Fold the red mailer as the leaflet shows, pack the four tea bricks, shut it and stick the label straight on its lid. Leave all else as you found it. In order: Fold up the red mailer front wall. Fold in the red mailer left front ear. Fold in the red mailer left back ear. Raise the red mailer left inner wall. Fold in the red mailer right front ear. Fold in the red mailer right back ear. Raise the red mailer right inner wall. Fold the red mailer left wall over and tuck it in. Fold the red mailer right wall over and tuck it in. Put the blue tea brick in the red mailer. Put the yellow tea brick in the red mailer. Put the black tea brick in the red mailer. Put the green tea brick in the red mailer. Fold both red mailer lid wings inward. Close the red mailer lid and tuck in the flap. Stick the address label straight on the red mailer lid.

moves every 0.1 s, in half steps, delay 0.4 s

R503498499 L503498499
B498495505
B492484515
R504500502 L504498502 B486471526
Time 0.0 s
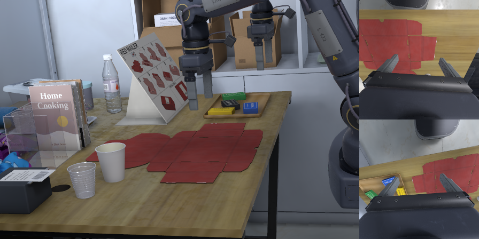C516 R557590699500600500466500406110e633514698 L506595618500600500466500406110e563517568

B484465531
B486471527
B492485514
hold
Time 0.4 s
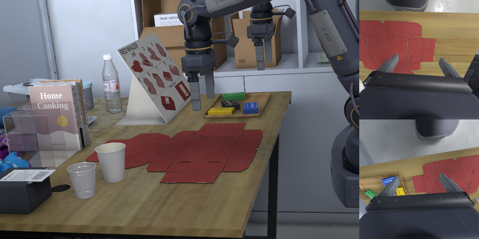C516 R557590700500600500469500405110e634514700 L509595617500600500469500405110e566517569

hold
hold
hold
R480512486497486505480 L511510510500516500500
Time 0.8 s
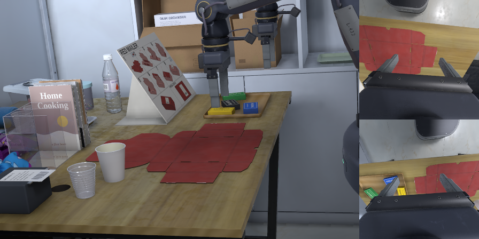C516 R561591704500600500475500403110e637514709 L518595619500600500475500403110e579517574

R455524473493472510500 L516522518499532502500
R446530468491466514500 L518528524499538502500
R448528469491466514500 L520526524500538500500
R451526468493468515500 L518524524500538500500
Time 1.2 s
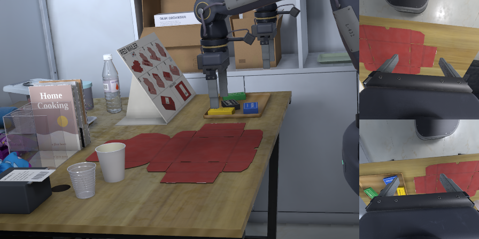C516 R560591703500600500476500403110e637514709 L517595618500600500474500403110e579517574

R449528467493468515500 L518526524499538502500
R449528467491466514500 L517526525499538502500
R448528469491466514500 L515526525500538500500
R450526470493468515500 L512528526502536501500
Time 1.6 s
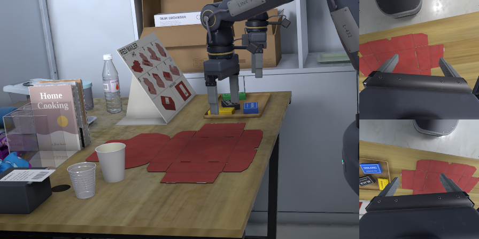C516 R548597697492599493501493400110e629515710 L521601623500600500448500415110e578518575

R451526468493468515500 L512528526501536503500
R451526468491468514500 L511526525499536502500
R451528468491468514500 L510526527499538502500
R451528468491468514500 L510526527500538500500
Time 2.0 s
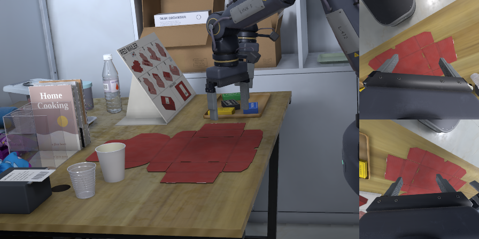C516 R537604690485598484527489405090e619518711 L524607629499600499426499433110e575519577

R452526467491466514500 L510528527500538500500
R451526468493466515500 L510526527499536502500
R453526469493468515500 L510526527499536502500
R453526469491468514500 L509526528502538501500
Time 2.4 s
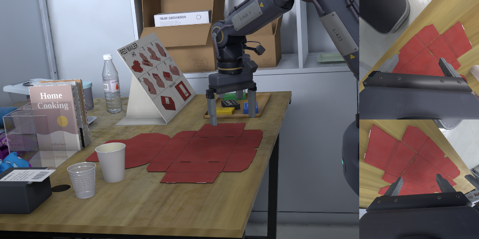C516 R526610683481595474551487415090e609522714 L526614635497600500410498457110e572520579

R452526467491468514500 L508528526500538500500
R452528467491468514500 L508528526499538502500
R453526467493466515500 L509526528499538502500
R453526469493466515500 L509526528499538502500
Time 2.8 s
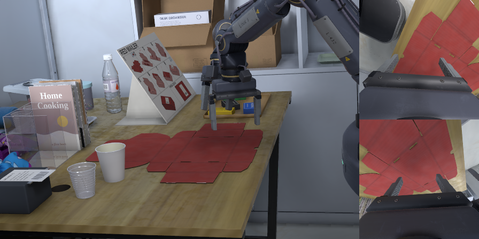C516 R515616676479591464572489431090e597530717 L528620641497600500401497484110e568523583

R453526469491468514500 L508524526502534501500
R453526469491468514500 L505516513502520501500
R457524469492470512500 L503506503
R475514482497482507500
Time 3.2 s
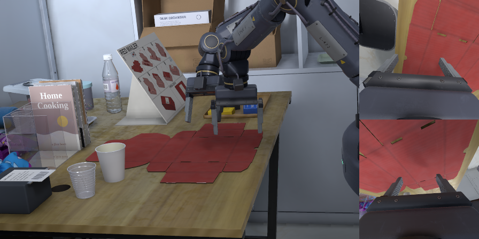C516 R504622669481586453588493453090e586542719 L529626647496600500401496513110e563526587

R493506492 L503496499500500500500
R501498498
hold
hold
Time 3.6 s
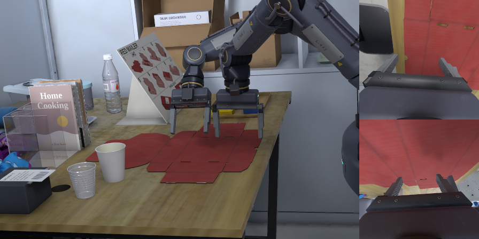C516 R494628663486582444597499474090e575555719 L530629650496600501403496525110e561529589

hold
R503498499
R503496497 L501498498
hold
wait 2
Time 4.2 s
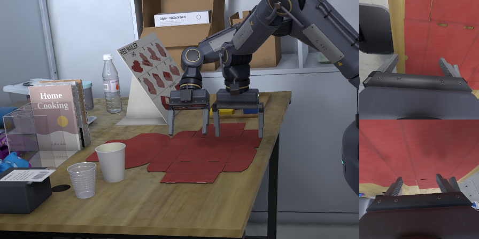C516 R494628663486582445597500475090e574557718 L530629650496600501403496525110e561528589

R502530496 L504530495
R503560495 L503560493
R503562497 L503558495
R503544499 L503538499
R502520501 L503516499
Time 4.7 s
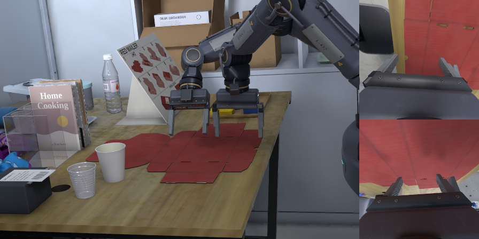C516 R494628663486582445597500475090e574557718 L530629650496600501403496525110e561528589

R503518499 L501506498
hold
hold
R503522499 L496502500
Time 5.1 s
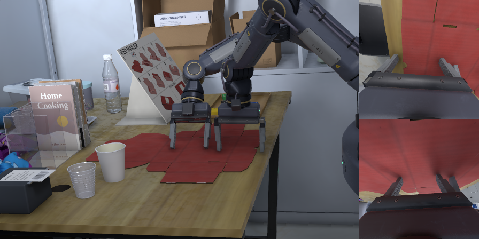C516 R494638662485582444597500474090e572562719 L530640649496600501403496525110e557532592

R503524499 L490498502
R503526499 L480498504
L476498504
L476498504
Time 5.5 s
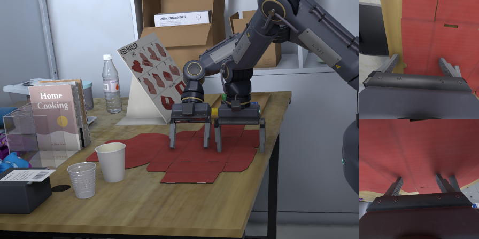C516 R494638662485581444597500474090e571562719 L530640649497600501403497525110e557533592

L480498504
L483492503
L488486503
L488480503
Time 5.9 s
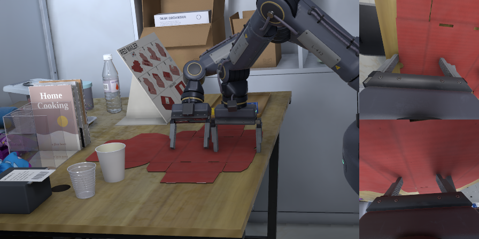C516 R494638662485581444597500474090e571563719 L527640650497600501403497525110e555534593

L487476505
L484472506502500505500
L480468506503500508500
L477462507505500513500
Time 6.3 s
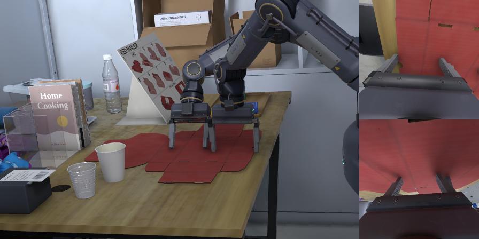C516 R493638662485581444597500474090e571563719 L526639650498600500403498526110e555534593

L474460508509498519500
L483460503512498521500
L481458502517500521500
L474464503521500516500
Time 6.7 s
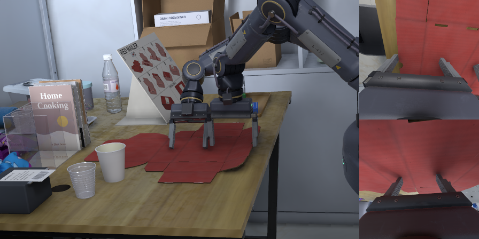C516 R493638662485581444597500474090e571563719 L525634650497600500404497526110e556533592

L470470504525498512500
L467476505526498510500
L465484504525498507500
L461494504524498505500
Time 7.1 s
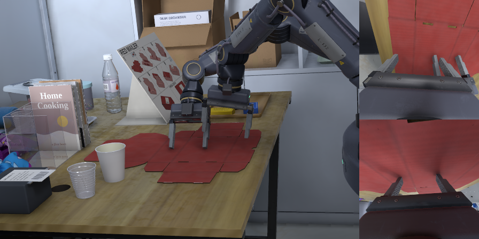C516 R493638662485581444597500474090e571563719 L520626652482598509405480524110e562527588

L459502503522498501500
L464514501519498498500
L467524500518500495500
L468528498517500497500
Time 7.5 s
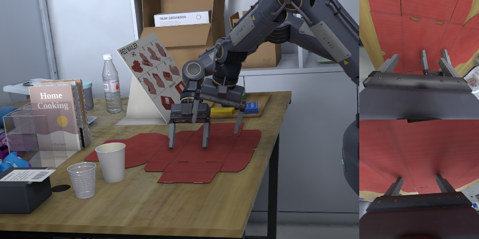C516 R493638662485581444597500474090e571563719 L513621653475593527407469518110e563526580

L472526498514500498500
L485516500
L499502497501500498490
L526480492492502498500
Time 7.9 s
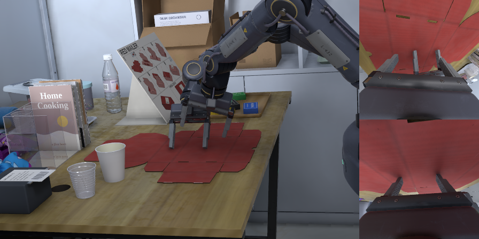C516 R493638662485581444597500474090e571563719 L504624653476588540406468513110e557532575

L549462481484502497470
L569456470478504496500
L582462461471504495468
R508522497 L576466451475502497500
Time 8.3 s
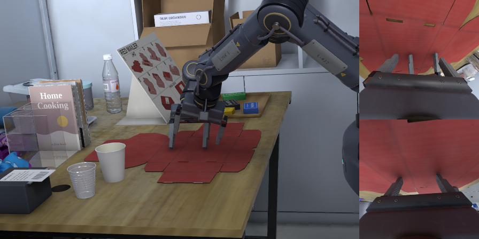C516 R493638662485581444597500474090e571563719 L500627653477586545406469511110e553536572

R508518497 L565472442480500500500
L553488428483500499500
L548504421483502499500
L542516420482500501500
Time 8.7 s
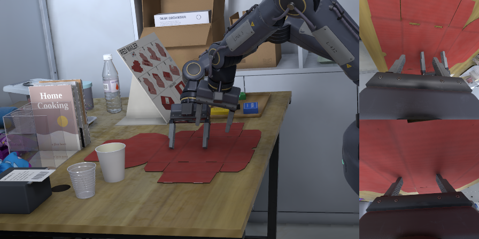C516 R493638662485581444597500474090e571563719 L514619647480593532405473518066e564526572

L541520417482500501500
L537522420483500499500
L535522424485500500500
L522512453489500499500
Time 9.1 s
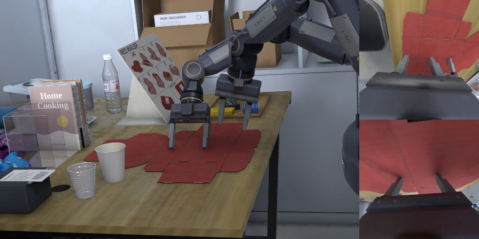C516 R493638662485581444597500474090e571563719 L526616633480596519405476522055e577519566

L508504484496500500500
hold
L502500501
L501494503500500500540
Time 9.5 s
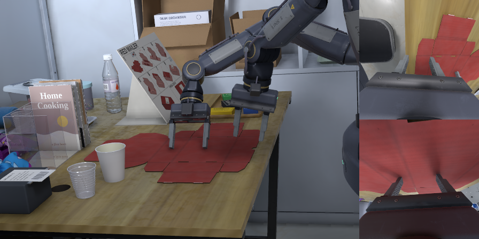C516 R493638662485581444597500474090e571563719 L533620617480598509405479524055e585517562

L498472519499500497540
L494452541499502493540
L489464566498502490540
L484488583497500492540
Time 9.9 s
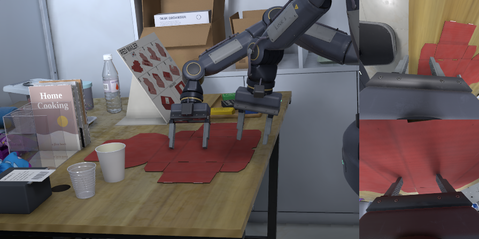C516 R493638662485581444597500474090e571563719 L535621613480598506405479525055e586517561

L483502589497500492532
L485506590497500492500
L485514590497500492500
L485526584499500493500
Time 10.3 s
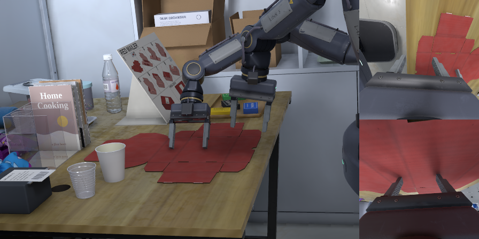C516 R493638662485581444597500474090e571563719 L534614622484599505405484526078e583517564

L491554553500500491500
L498576523499500493500e450540536
L500572504500500496500
L502554501
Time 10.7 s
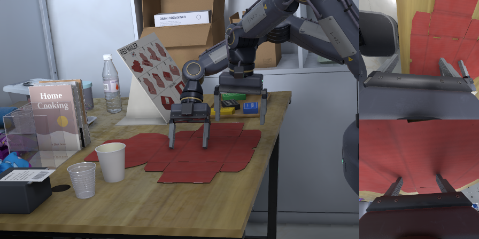C516 R493638662485581444597500474090e571563719 L530616641491600502404490526110e569523579

L501546498
L501542498
L501528498
hold
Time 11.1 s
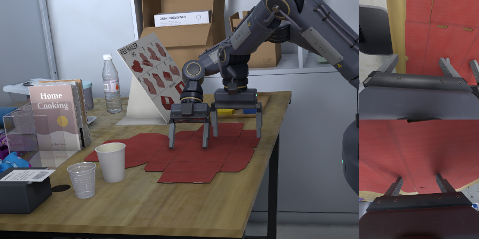C516 R493638662485581444597500474090e571562719 L528630649496600501403496526110e558530587

hold
hold
R503522497 L497502501
R498526499503500499500 L490506502
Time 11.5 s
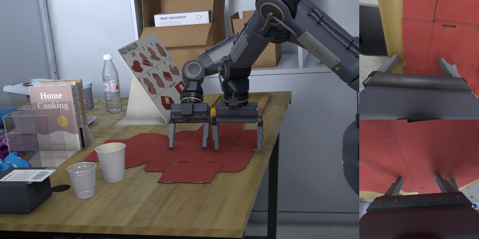C516 R493638662485581444597500474090e571562719 L528639649496600501403496526110e555534590

L481506502
L476502504
L480500506
L481498507
L484492506
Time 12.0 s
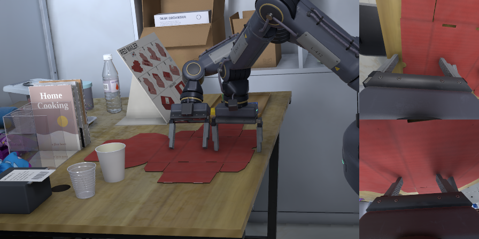C516 R493638662485581444597500474090e571563718 L528639649496600501404496526110e555534591

L487486505
R504526495 L489482504
L489478506
R504526495503500499500 L486474507502500505500
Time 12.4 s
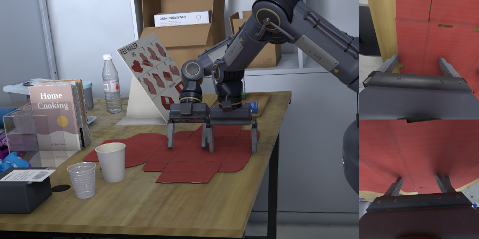C516 R492638663485581444597500474090e571563718 L525640650498600500404498526110e553536591

L484468506503500508500
L479464508507500514500
L476460509509498519500
L473456510514498522500
